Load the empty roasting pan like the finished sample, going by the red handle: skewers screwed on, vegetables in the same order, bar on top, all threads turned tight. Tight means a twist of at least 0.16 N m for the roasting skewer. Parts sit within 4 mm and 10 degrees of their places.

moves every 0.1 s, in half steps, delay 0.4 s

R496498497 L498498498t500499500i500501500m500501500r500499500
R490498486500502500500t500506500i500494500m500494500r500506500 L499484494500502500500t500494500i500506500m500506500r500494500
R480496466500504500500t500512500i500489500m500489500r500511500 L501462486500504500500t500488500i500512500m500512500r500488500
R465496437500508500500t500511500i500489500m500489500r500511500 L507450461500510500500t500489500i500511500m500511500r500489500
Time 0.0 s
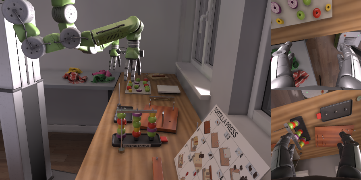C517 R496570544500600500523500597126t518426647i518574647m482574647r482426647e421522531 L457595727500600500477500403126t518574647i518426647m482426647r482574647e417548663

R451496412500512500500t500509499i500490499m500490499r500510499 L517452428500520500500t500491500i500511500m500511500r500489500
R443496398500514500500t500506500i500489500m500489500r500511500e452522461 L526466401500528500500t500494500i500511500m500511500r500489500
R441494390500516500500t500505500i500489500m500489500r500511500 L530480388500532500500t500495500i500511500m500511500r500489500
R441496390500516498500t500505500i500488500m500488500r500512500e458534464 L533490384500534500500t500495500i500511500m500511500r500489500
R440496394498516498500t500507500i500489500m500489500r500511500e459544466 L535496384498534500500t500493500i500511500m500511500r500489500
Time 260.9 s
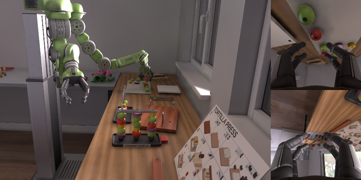C517 R436584485525572435593500536044t518470647i518530647m482530646r482470647e394586579 L525623740519585549406500535056t519536647i518464647m482465647r482536647e439583696

L498530502
L498514500
L498504500
hold
hold
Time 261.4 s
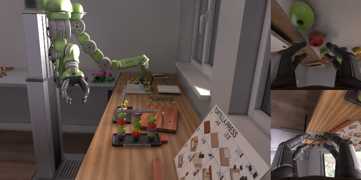C517 R436584485525572435593500536044t518470647i518530647m482530646r482470647e394586579 L526633743518585550406499535055t519535647i518465647m482465647r482535647e439584697

L498500498t500497500i500503500m500503500r500497500
L498504496t500491500i500509500m500509500r500491500
L498502496t500488500i500512500m500512500r500488500
Lt500496499i500506499m500506499r500494499
Lt500495498i500510497m500508497r500492497
Lm500506498r500495498
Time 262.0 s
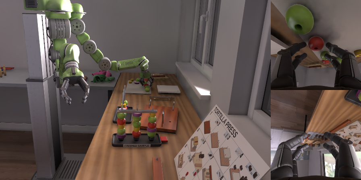C517 R436584485524572435593500536044t518470647i518530647m482530646r482470647e394586579 L526635743518585550406500535048t519532647i518468647m482468647r482532647e439584697

Lt500492499i500510498m500507499r500494499
L498494500m500504500
L498474500
L498448498t500493498
L494426488498502500500
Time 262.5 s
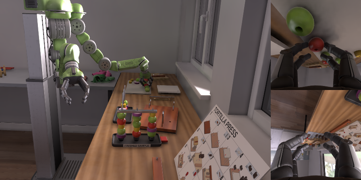C517 R436584485525572435593500536044t518470647i518530647m482530646r482470647e394586579 L526635743518585550406500535039t519528646i518473646m482480645r482520645e439584697

L489416470498508500500
L483426440500516500500
L476446410500524500500
L472464390500528502500
L472472382500530502500
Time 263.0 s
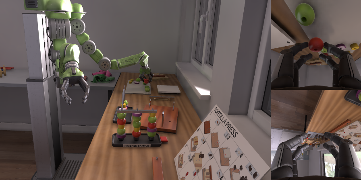C517 R436584485524572435593500536044t518470647i518530647m482530646r482470647e394586579 L526621740520585549407501538038t519527647i518473647m482483645r482518645e438584696

L472476380500532500500
L470476380500532500500
L470476380500532502500
L470476378500532502500
L470476378500532500500
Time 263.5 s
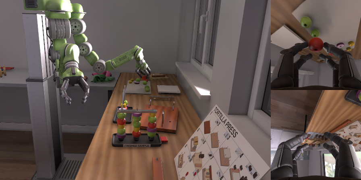C517 R436584484524572435593500536044t518470647i518530647m482530646r482470647e394586579 L519610708534585541422501563038t519527647i518473647m482483645r482518645e429589686

L470476380498532500500
L470476380498532502500
L470476380500534502500
L470476380500534500500
L470474380498532500500
